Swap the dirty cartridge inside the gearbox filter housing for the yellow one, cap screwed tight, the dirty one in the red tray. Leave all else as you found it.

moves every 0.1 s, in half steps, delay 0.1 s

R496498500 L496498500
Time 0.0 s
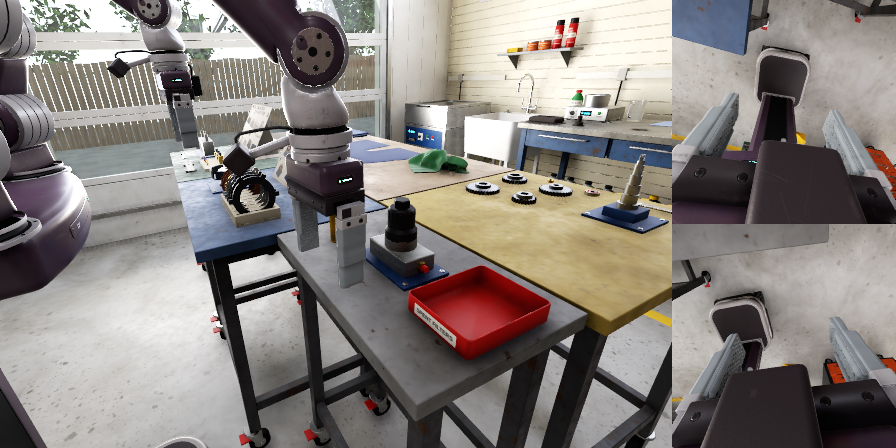C523 R493555344499600500550500414094e439453343 L423528427501600500550499413094e363436426

B503498500
B510494498
B520489497
B531483495
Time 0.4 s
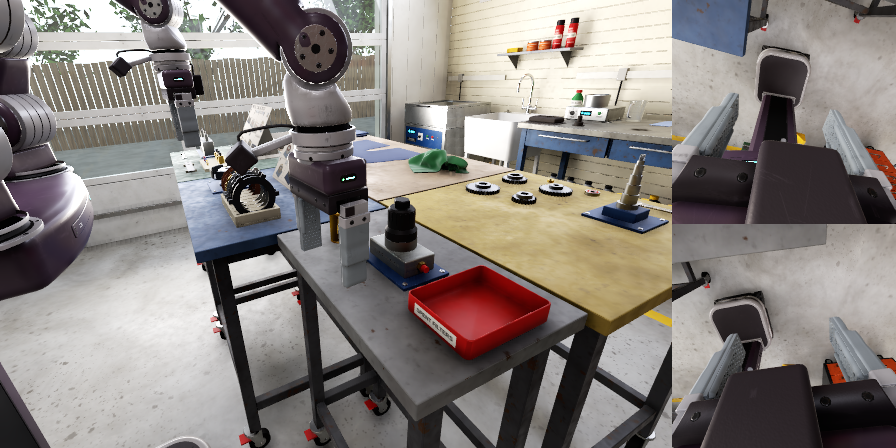C523 R497554343500600500550500413094e444453343 L427528427501600500549499413094e368436426

L510502501 B540477494
R510504501 B547473493
B551470492
B555468491
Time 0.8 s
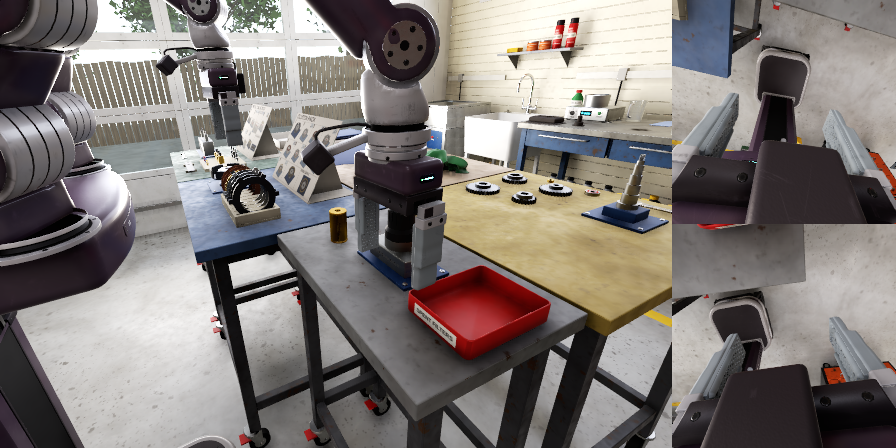C523 R517555341499600500548500413094e460453342 L448528426501600500548499412094e385437426

B556468491
B555468491
B553470492
B548473493
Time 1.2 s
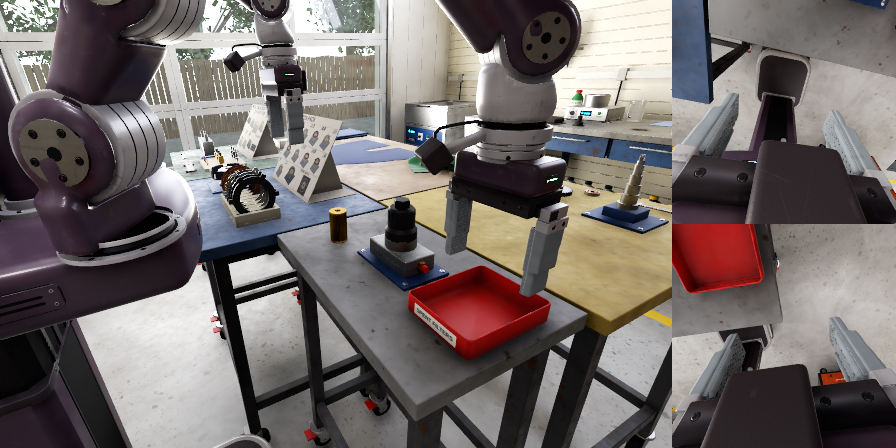C523 R544555336499600500546500411094e486453338 L478529423500600500545499411094e414437425

B542476493
B534480495
B524486496
B513492498
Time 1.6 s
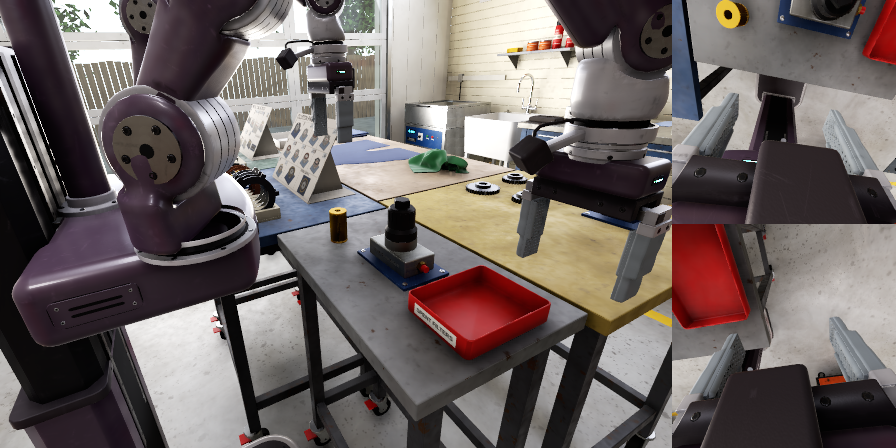C523 R563555332499600500545501410094e507453336 L499529420500600500544500410094e436436423

hold
hold
hold
hold
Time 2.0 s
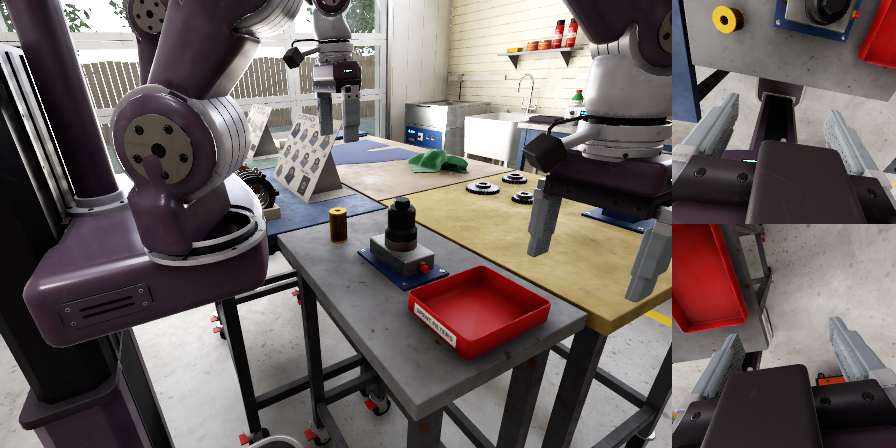C523 R564555332499600500544500410094e510453335 L500528420501600500544499410094e440436423

hold
hold
hold
hold
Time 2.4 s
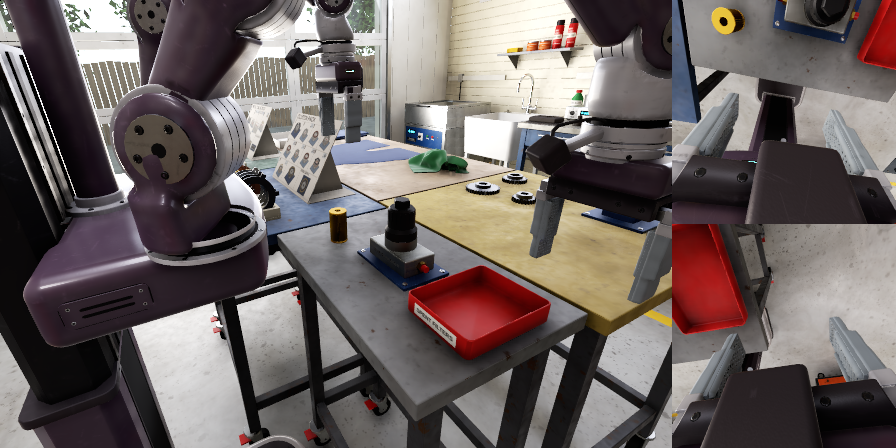C523 R565555332499600500544500410094e511453335 L501528420500600500544500410094e440436423

hold
hold
L520514501500516500500
L542530501500532500500
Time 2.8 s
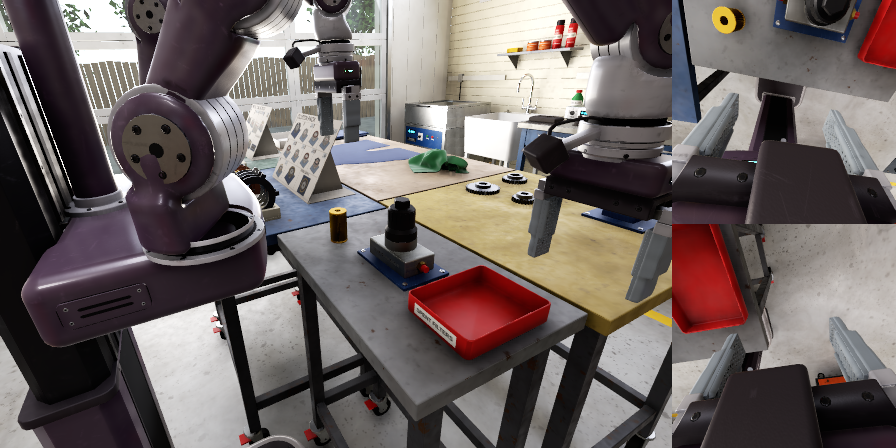C523 R565555332499600500544500410094e511453335 L501529420501600500542499409094e440436423

L564544503500538500500
L578554502500540500500
L582558502500540498500
L582562502500540498500
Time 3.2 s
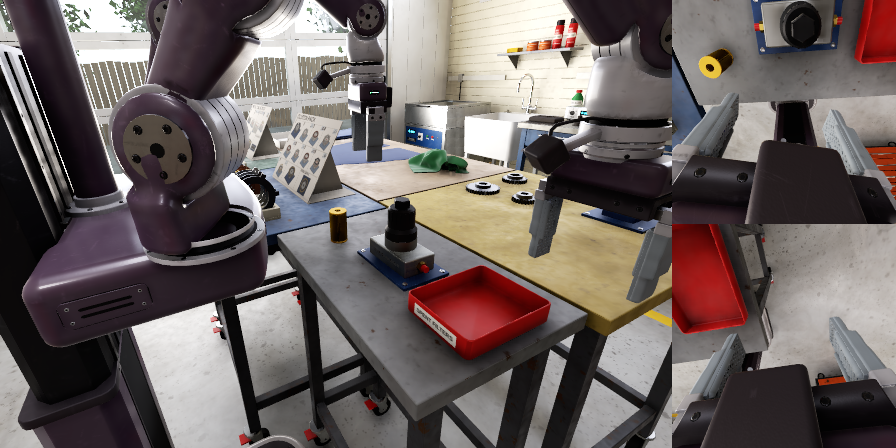C523 R565555332499600500544500410094e511453335 L516539420499600500515500401094e456443423

L574574502500540498500
L560584504500538496500
L538592503500538496500
L520598503500540496500
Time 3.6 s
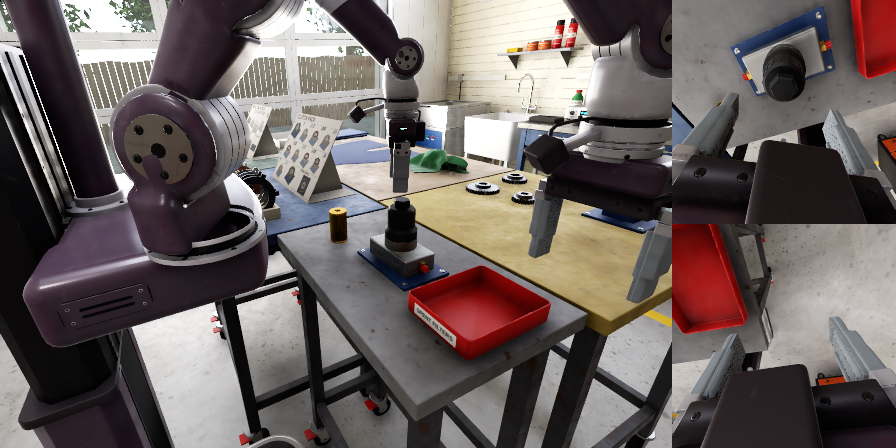C523 R565555332499600500544500410094e511453335 L532556420500600500485500401094e474456422

L508590501500540498500
L500574500500538498500
L498554500500538496500
L498532500500544498500
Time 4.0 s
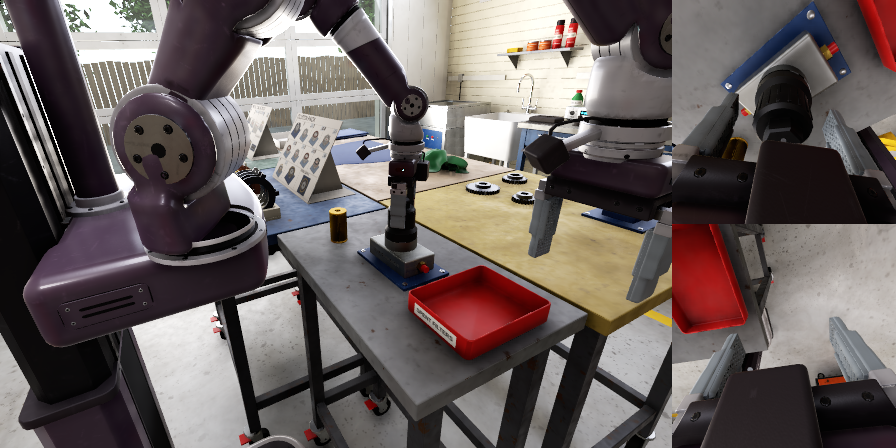C523 R565555332499600500544500410094e510453335 L534575420500600500454500411094e484469422

L496516502500564498500
L496502502498582498500
L496498502500592500500
L498498500500594500500
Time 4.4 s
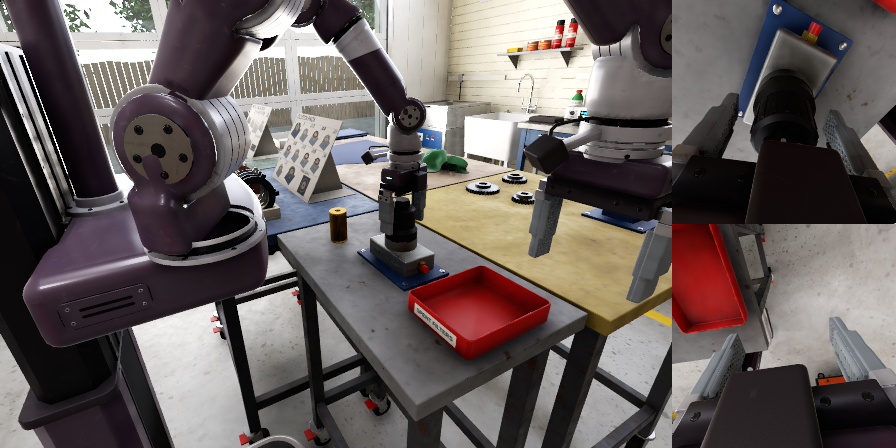C523 R565555332499600500544500410094e511453335 L534577421501600499418500443094e485470422

L498498500500594500500
L498498500500596500500
L498498500500596498500
L496498502500596498500
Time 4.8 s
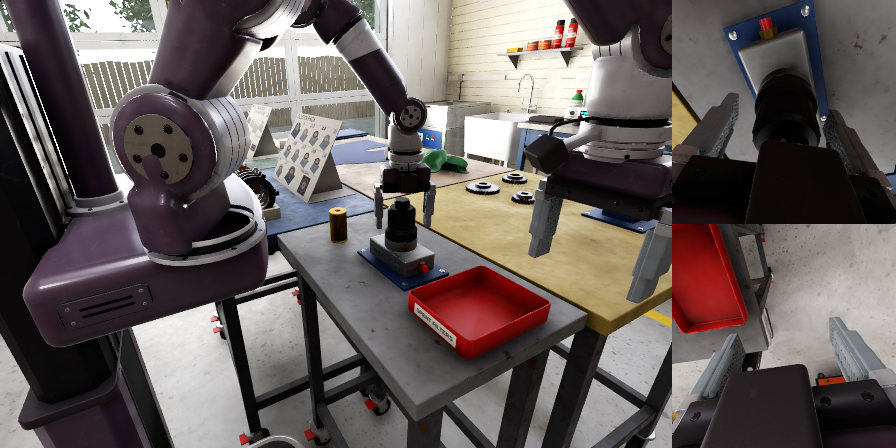C523 R565555332499600500544500410094e511453335 L534577420501600500402501520094e485470422

L496498502500594500500
L498498500500586500500
L498498500500554500500
L498498502500520500500
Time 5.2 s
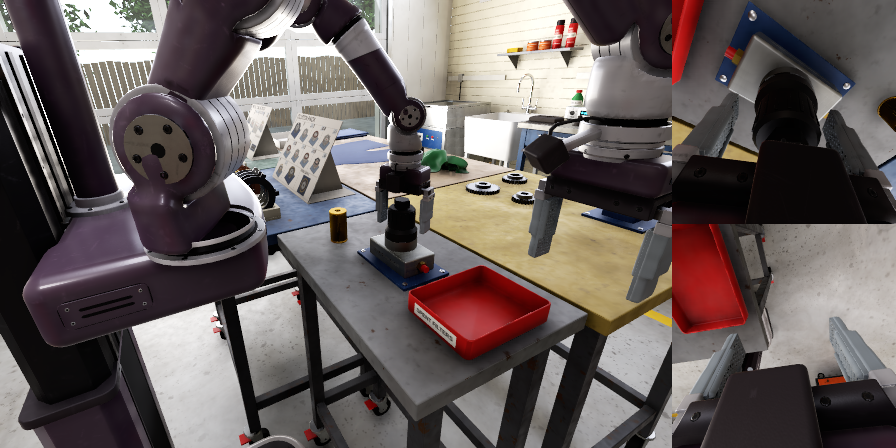C523 R565555332499600500544500410094e511453335 L534577420501600500430500571094e485470422

hold
hold
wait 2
L496498500
L494496500
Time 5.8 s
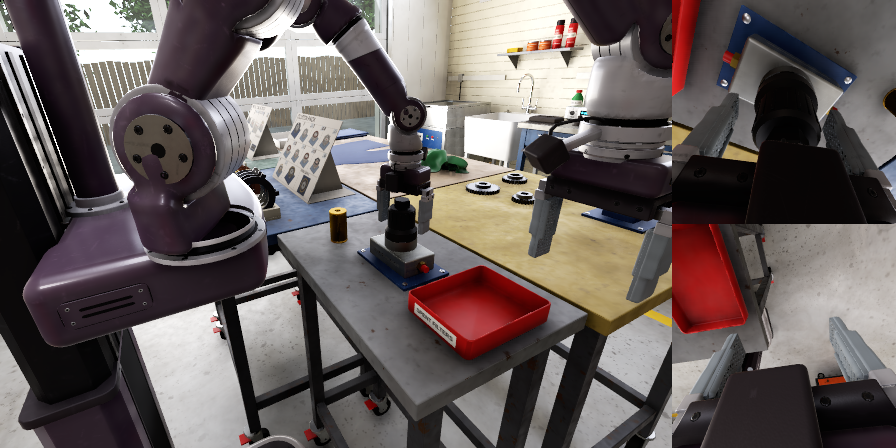C523 R565555332499600500544500410094e511453335 L534577421500600500431500572094e485470422

hold
hold
hold
L496500502500512500476
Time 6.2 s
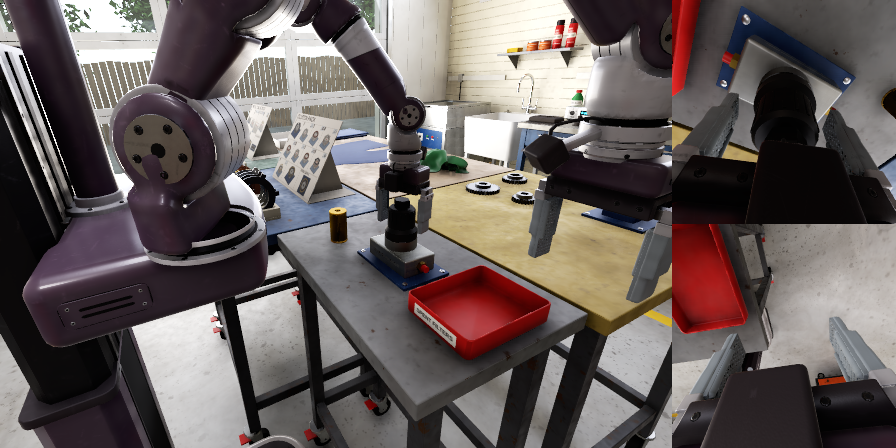C523 R565555332499600500544500410094e511453335 L533577420501600500431500572094e484470422

L494500502500520500460
L494500502500500500460
L496498500500470500460
L498498500500434500490
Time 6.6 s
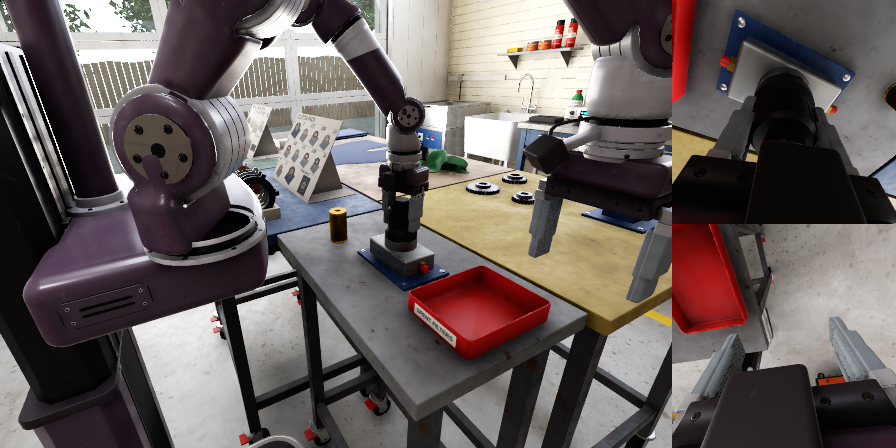C523 R565555332499600500544500410094e511453335 L533577421500600500430500571058e484470422

L498498500500404498490
L498498500500390498490
L496498500500388500500
L496498500500390500500
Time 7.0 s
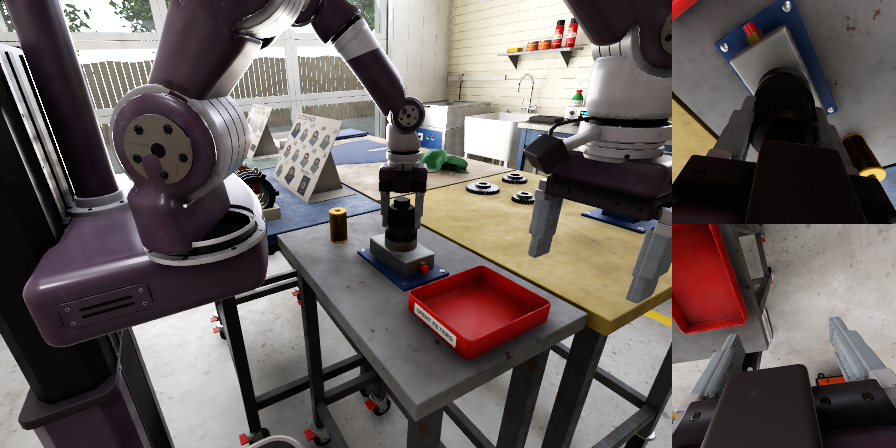C523 R565555332499600500544500410094e511453335 L533577421500600500400500502058e484470422

L496498500500392500500
L496498500500390500500
L496498500500390500500
L496498500500390500500
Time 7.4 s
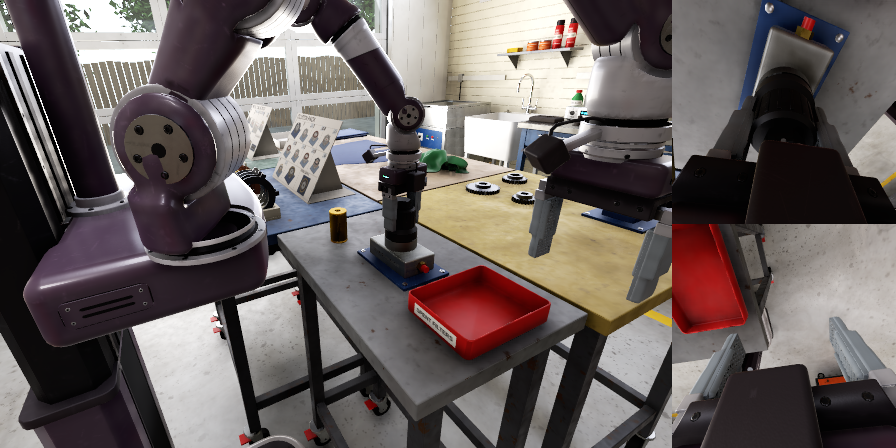C523 R565555332499600500544500410094e511453335 L533577421501600499424500435058e484470422

L496498500500390500500
L496498500500390500500
L496498500500388500500
L496498500500390500500
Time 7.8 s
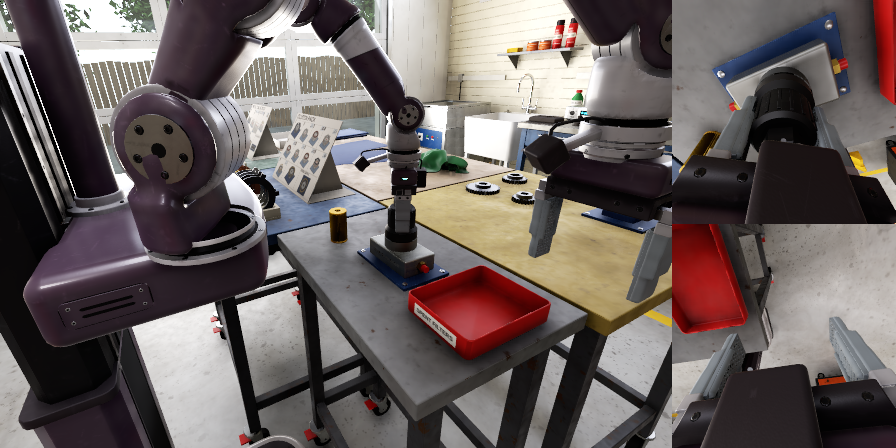C523 R565555332499600500544500410094e511453335 L533577421501600499496499400058e484470422

L496498500500390500500
L496498500500390500500
L496498500500390500500
L496498500500390502500
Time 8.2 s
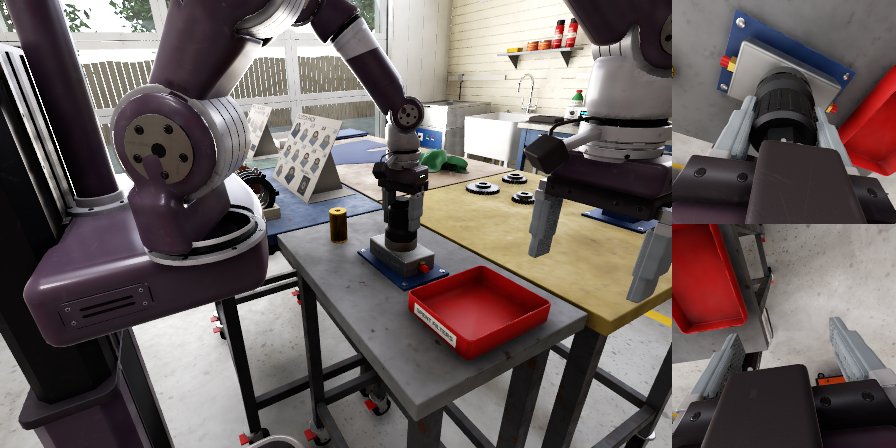C523 R565555332499600500544500410094e511453335 L533577421501600499571499430058e484470422

L496498500500390502500
L496498500500392502500
L496498500500390502500
L496498500500388502500
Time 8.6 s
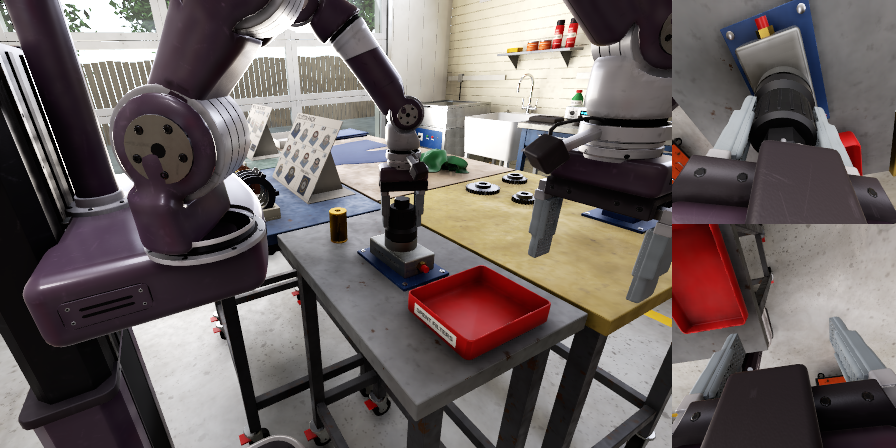C523 R565555332499600500544500410094e511453335 L533577421501600500600499505058e484470422

L496498500500392502500
L496498500500414502500
L496498500500438500500
L496498500500466500500
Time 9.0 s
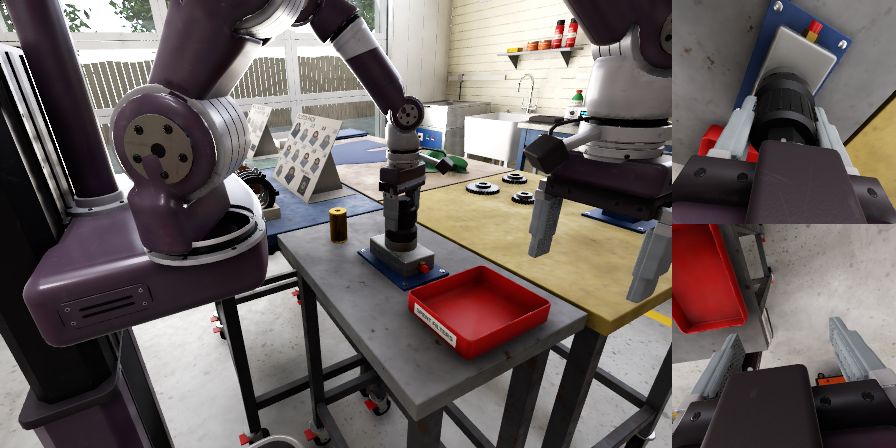C523 R565555332499600500544500410094e511453335 L533577421501600500572499569058e484470422

hold
L496498500500498500500
hold
hold
L496498500500516500512
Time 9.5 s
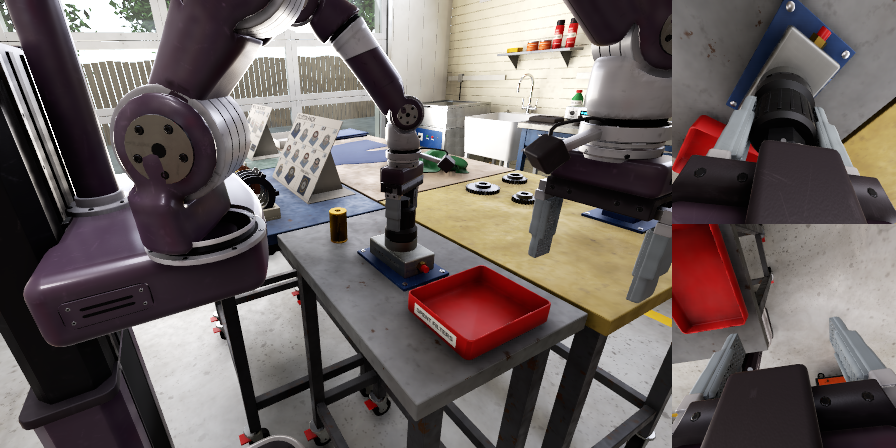C523 R565555332499600500544500410094e510453335 L533577421501600500565499576058e483470422

L496498500500536500500
L498498500500568500500
L498498502500596500500
L498500502500608500500
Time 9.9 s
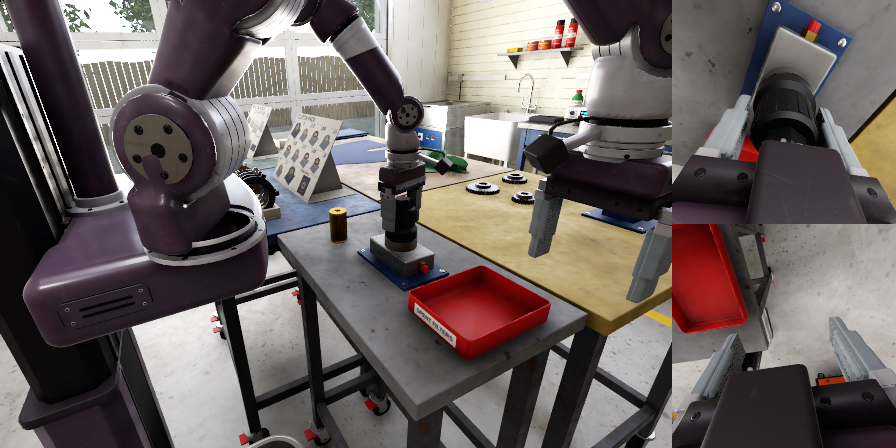C523 R565555332499600500544500410094e510453335 L533577421501600500583499555070e483470422

L498498502500610500500
L498498500500610500500
L496498500500610500500
L496500500500610502500
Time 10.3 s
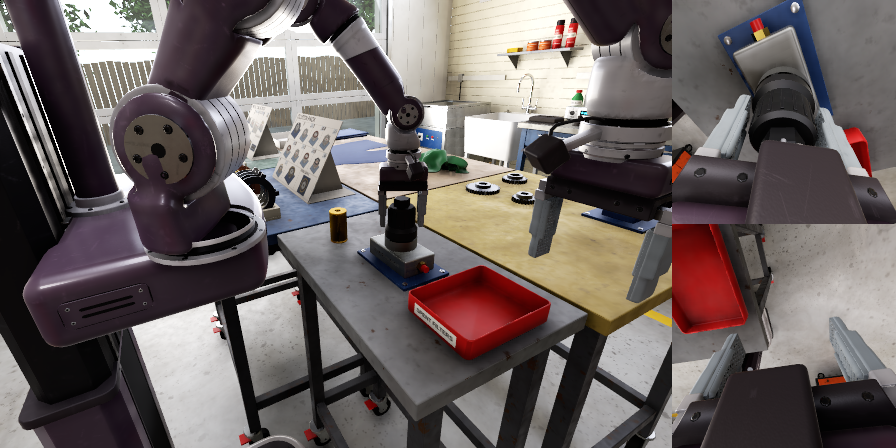C523 R565555332499600500544500410094e511453335 L533577421501600500597499477070e483470422

L496500502500608502500
L498498502498610500500
L498498502498610500500
L496498500500610500500
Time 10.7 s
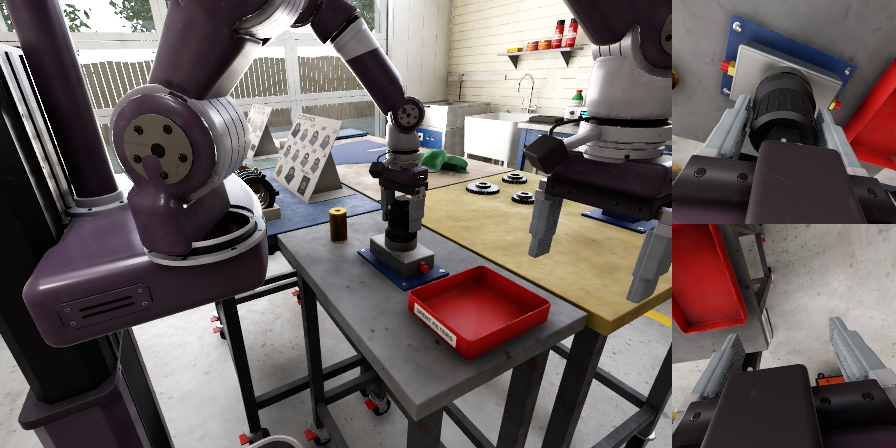C523 R565555332499600500544500410094e511453335 L533577421501600499539499408070e484470423

L496498500500610500500
L498498500500610500500
L498498500500610500500
L498498500500608500500
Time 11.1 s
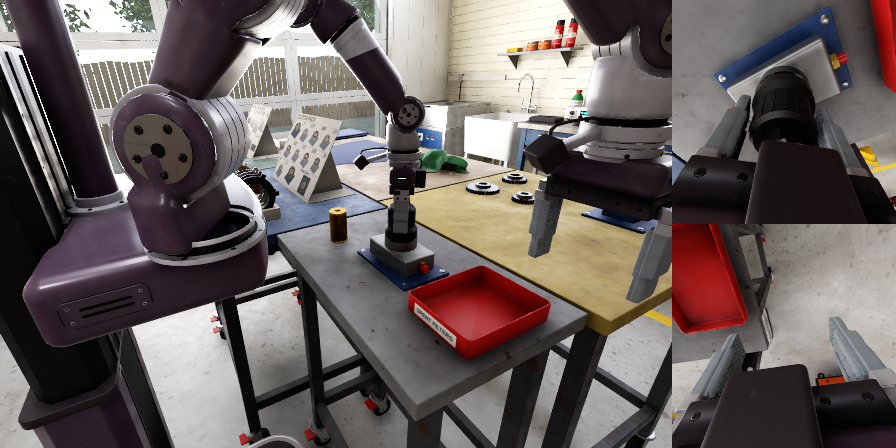C523 R565555332499600500544500410094e511453335 L533577421500600500467500406070e484470422

L498498502500610498500
L496498502500610498500
L496498500500608500500
L498498500500610500500
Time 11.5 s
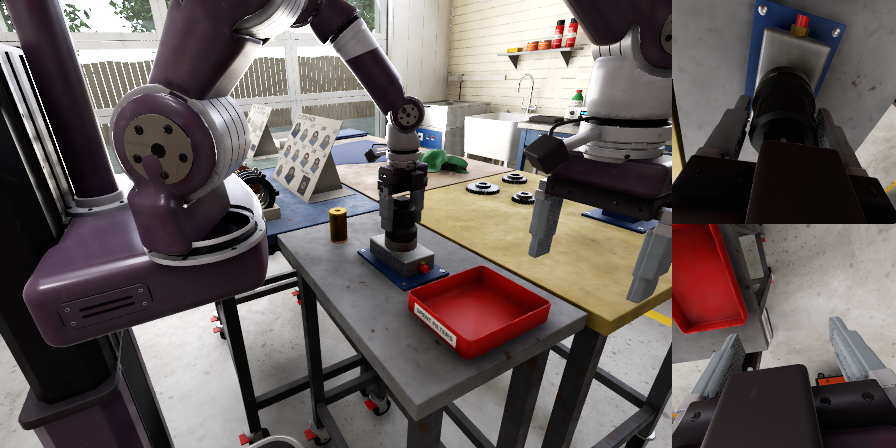C523 R565555332499600500544500410094e511453335 L533577421501600500408501460070e483470422

L498498500500610500500
L496498502500610500500
L496498502500606500500
L498498500500586500500
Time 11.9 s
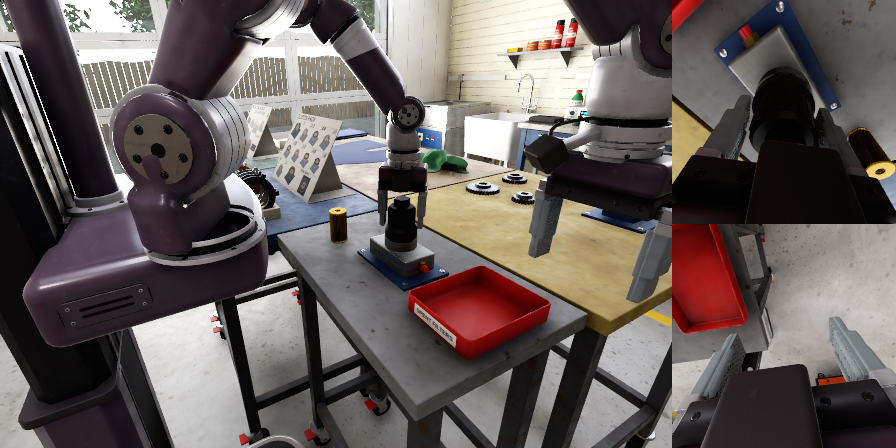C523 R565555332499600500544500410094e511453335 L533577421500600500409500541070e483470422

L498498500500558500460
L498498500500518498460
L498498502500476498460
L498498502500434500490
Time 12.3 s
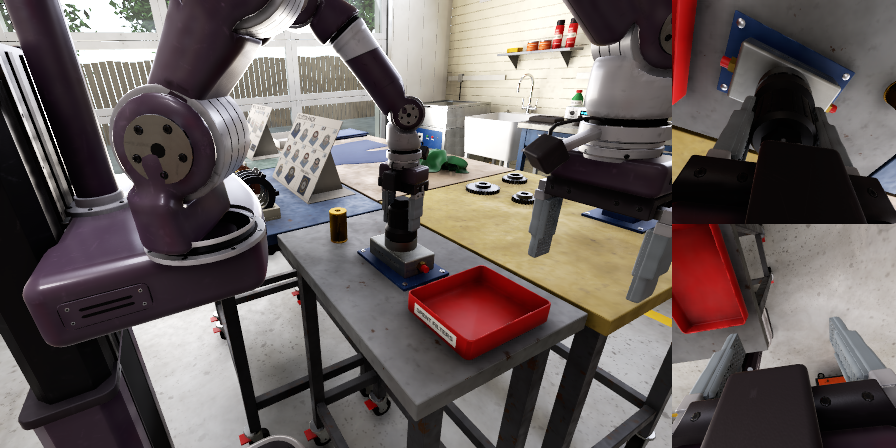C523 R565555332499600500544500410094e511453335 L533577421500600500435500576058e483470422

L498498502500404500490
L498498502500392498490
L498498502500390498500
L498498502500390500500
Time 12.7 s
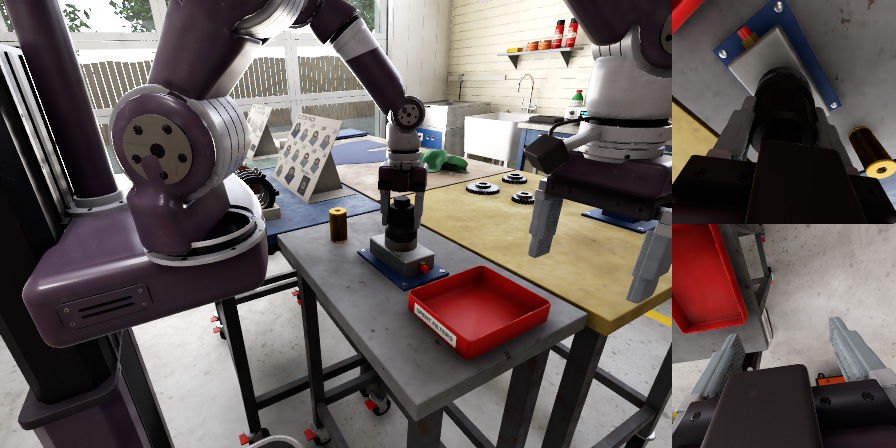C523 R565555332499600500544500410094e511453335 L533577421500600500403500523058e483470422

L496498502500390500500
L496498502500390500500
L496498502500388500500
L496498502500390500500
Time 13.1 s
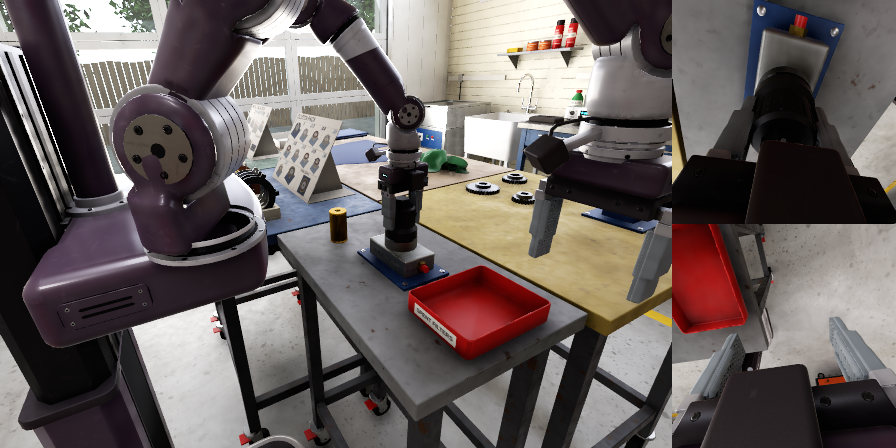C523 R565555332499600500544500410094e511453335 L533577421500600499417500444058e483470423

L496498502500390500500
L496498500502392500500
L496498500502390500500
L496498500500390500500
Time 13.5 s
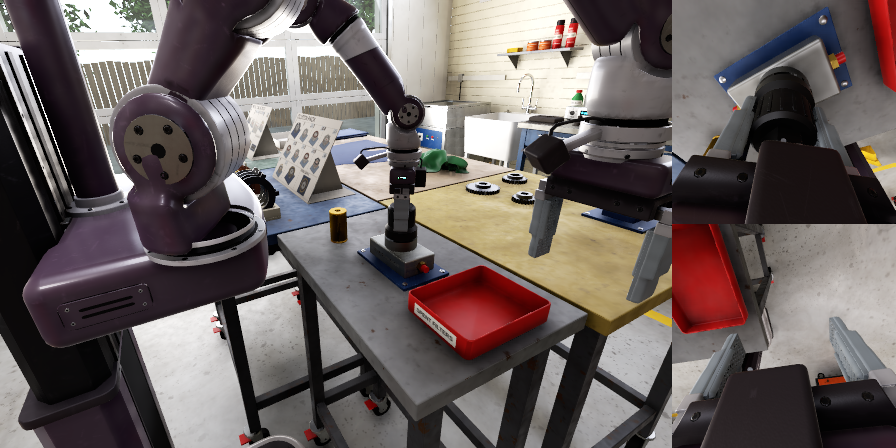C523 R565555332499600500544500410094e511453335 L533577421501600499486499401058e483470423

L496498500500388500500
L496498500500390500500
L496498500500392500500
L496498500500392502500
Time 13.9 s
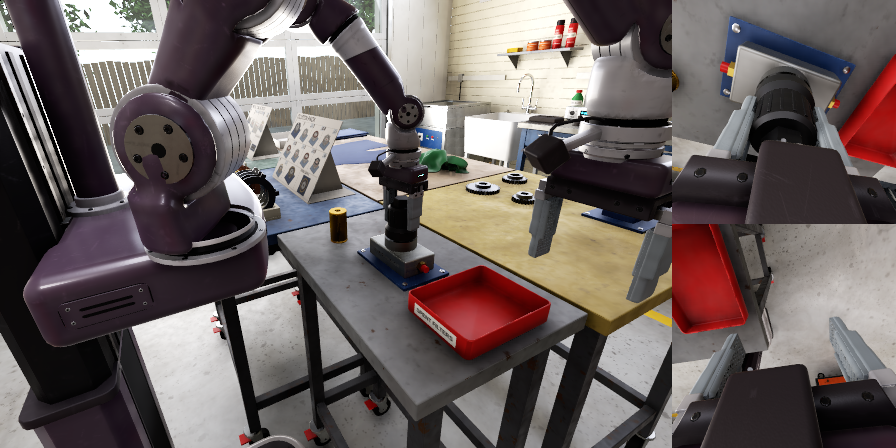C523 R565555332499600500544500410094e511453335 L533576421501600499564499423058e483470423

L496498500500390502500
L496498500500390502500
L496498500500390502500
L496498500500390502500
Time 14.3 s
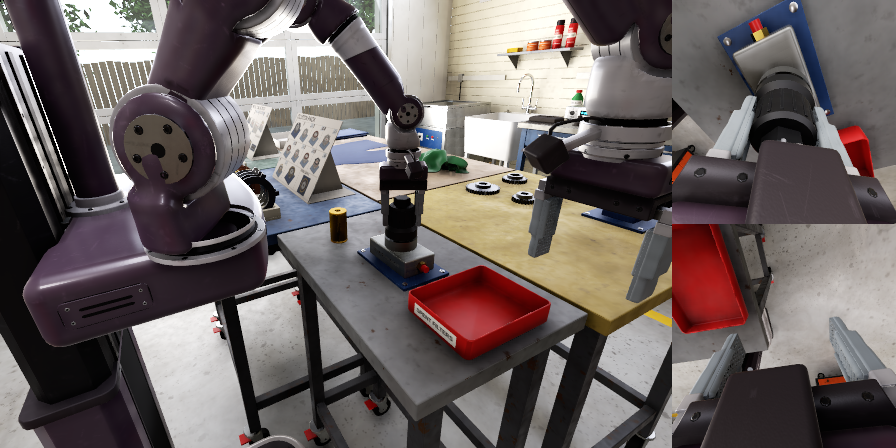C523 R565555332499600500544500410094e511453335 L533576421501600500600499505058e483470422

L496498500500394502500
Re502504500 L496498500500412500500e508496499
L496498500500438500500
L496498500500466500500
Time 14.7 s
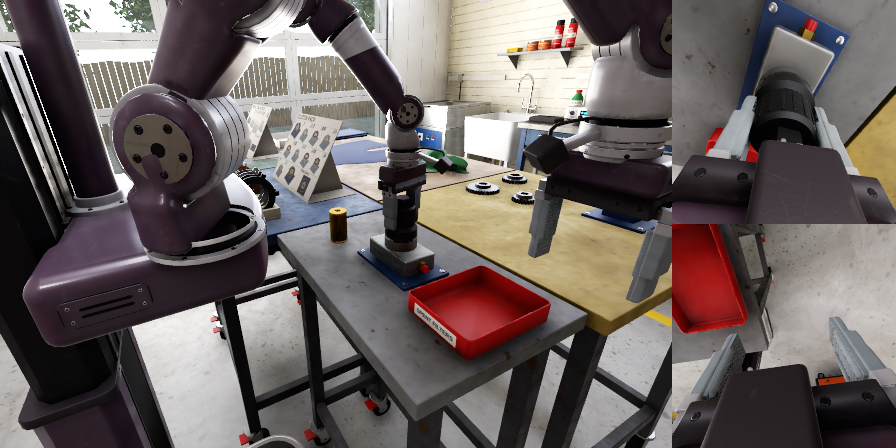C523 R565555332499600500544500410094e510453335 L533576421501600500576499565058e483470422

hold
hold
L498498500500516500512
L498498500500536500500
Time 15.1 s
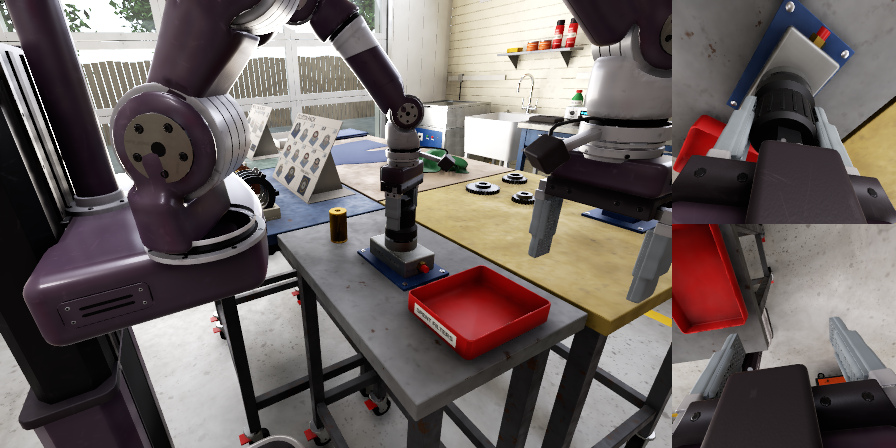C523 R565555332499600500544500410094e510453335 L533576421501600500565499576058e483469422

L498498500500568500500
L496498500500594500500
L496498502500608500500
L498498502500610500500
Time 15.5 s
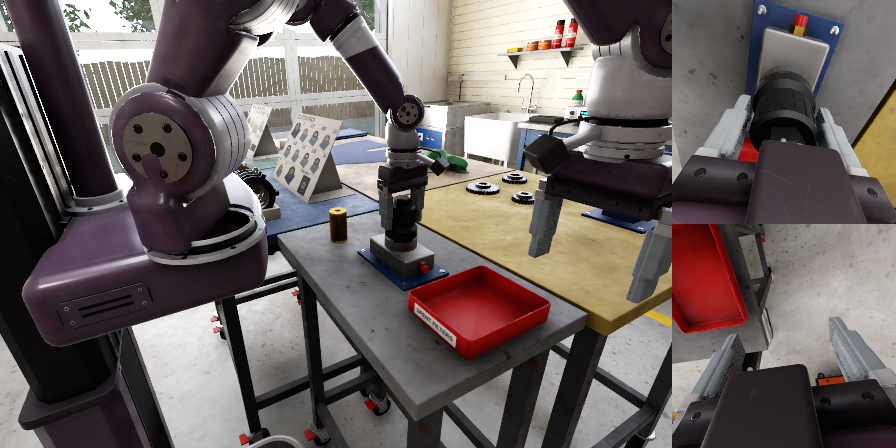C523 R565555332499600500544500410094e510453335 L533576421501600500592499538070e483469422

L498498502500610500500
L496500500500610502500
L496500500500610502500
L498498500500610500500
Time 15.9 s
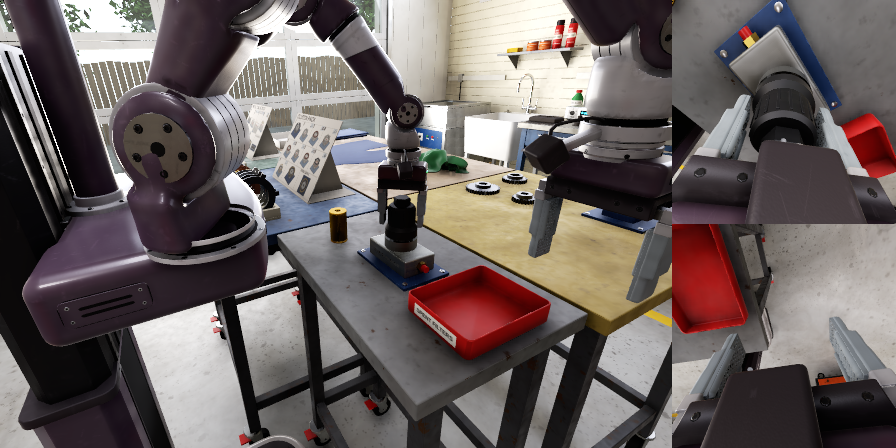C523 R565555332499600500544500410094e510453335 L533576421501600500590499457070e483470422

L498498502498610500500
L496498502498610500500
L496498500500610500500
L498498500500610500500
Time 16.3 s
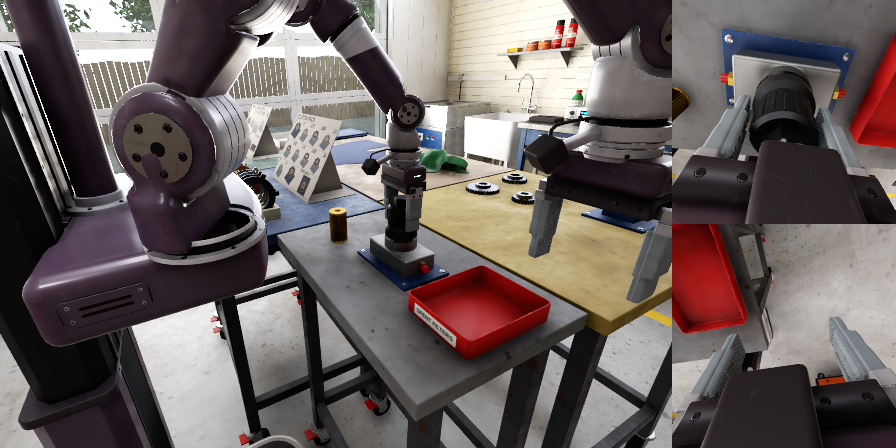C523 R565555332499600500544500410094e510453335 L533576421501600499529499404070e483470423

L498498500500610500500
L498498502500610500500
L498498500500608498500
L496498500500610498500
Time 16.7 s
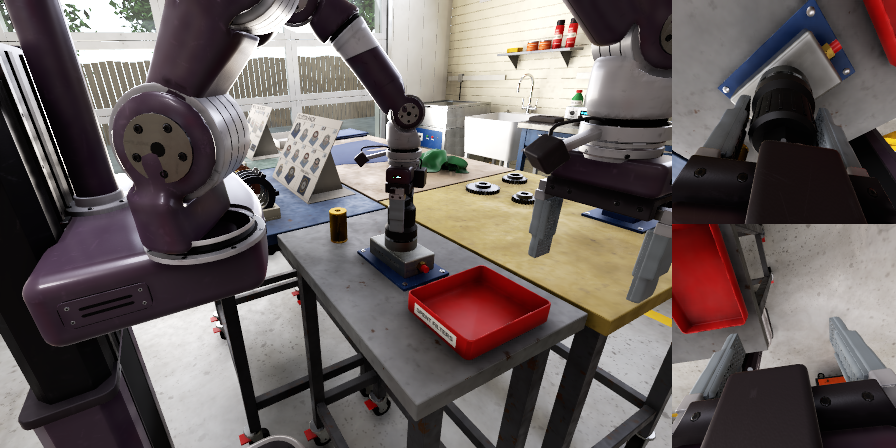C523 R565555332499600500544500410094e510453335 L533576421500600500440500420070e483470422

L496498502500610500500
L498498502500610500500
L498498500500610500500
L496498500500610500500
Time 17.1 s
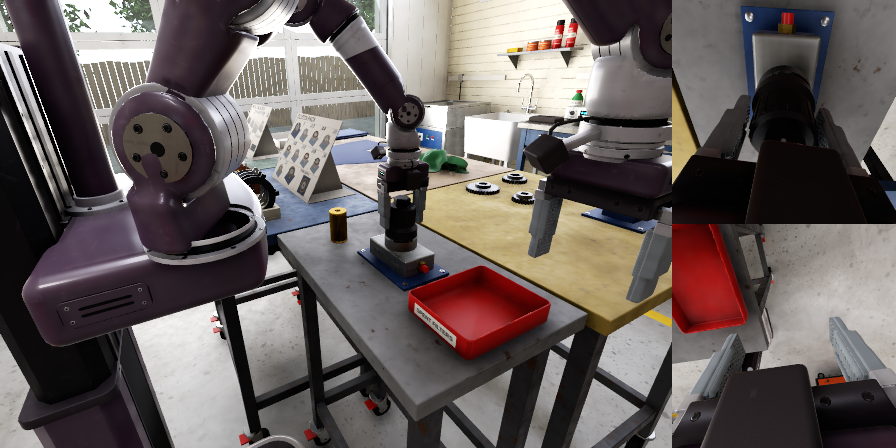C523 R565555332499600500544500410094e510453335 L533576421501600500402501480070e483470422

L496498500500610500500
L498498502500606500500
L498498502500588498500
L498500500500560498460
